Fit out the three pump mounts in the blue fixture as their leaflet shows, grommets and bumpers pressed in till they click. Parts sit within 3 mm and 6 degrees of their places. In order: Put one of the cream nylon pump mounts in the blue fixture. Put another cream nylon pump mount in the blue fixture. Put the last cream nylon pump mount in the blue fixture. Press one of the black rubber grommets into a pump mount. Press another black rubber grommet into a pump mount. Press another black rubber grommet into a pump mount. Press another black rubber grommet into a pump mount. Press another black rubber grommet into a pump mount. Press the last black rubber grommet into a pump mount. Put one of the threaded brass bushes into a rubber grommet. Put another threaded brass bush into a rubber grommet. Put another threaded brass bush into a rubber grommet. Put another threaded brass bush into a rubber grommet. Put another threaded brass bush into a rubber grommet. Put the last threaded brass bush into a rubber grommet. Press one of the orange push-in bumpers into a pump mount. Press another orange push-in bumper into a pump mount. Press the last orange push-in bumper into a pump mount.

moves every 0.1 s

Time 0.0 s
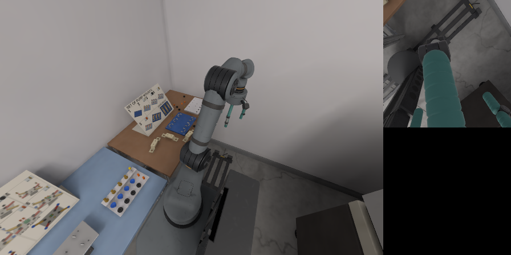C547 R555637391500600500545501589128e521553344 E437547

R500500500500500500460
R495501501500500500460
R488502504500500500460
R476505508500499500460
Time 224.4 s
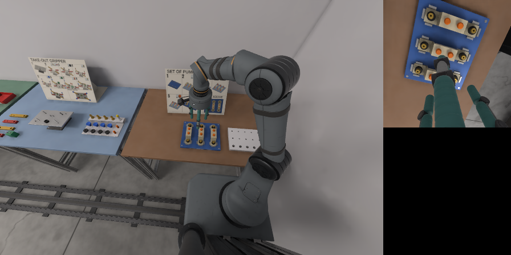C556 R505642354500600500581500442079e543550313 E505556

R467477506
R478486504
R489494502
R497498501
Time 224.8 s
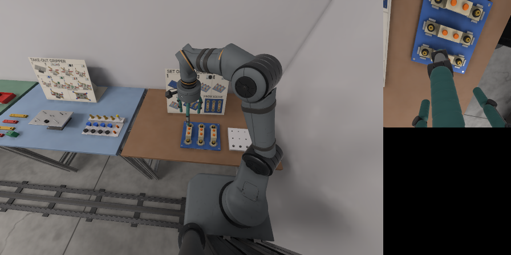C556 R495635356500600500581500442096e536551315 E505556

hold
hold
hold
hold
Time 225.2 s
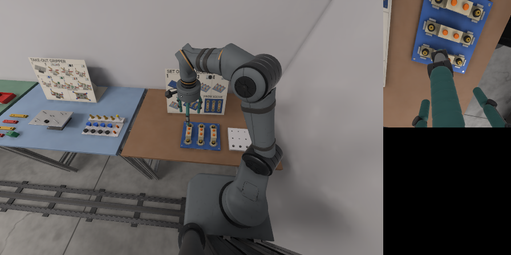C556 R495635357500600500581500442096e536551315 E505556

hold
hold
hold
hold
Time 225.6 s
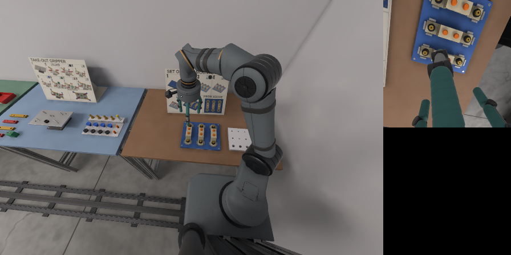C556 R495635356500600500581500442096e536551315 E505556

done
